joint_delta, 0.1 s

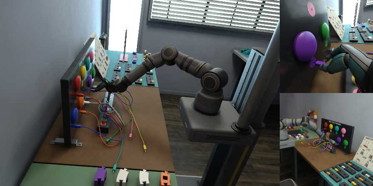R joints 43 74 40 77 39 -48 7, 663 -241 79, 79 -1 -61, -2 -100 0, 1, tips 13 30 105, 13 50 105, 6 37 55. Torso joints 588. Base. Camera 488 941 734, -7 -88 -48, -99 2 12

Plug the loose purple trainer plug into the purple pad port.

R498503500494500501499499t501506499i501494498m500500500 B500500500
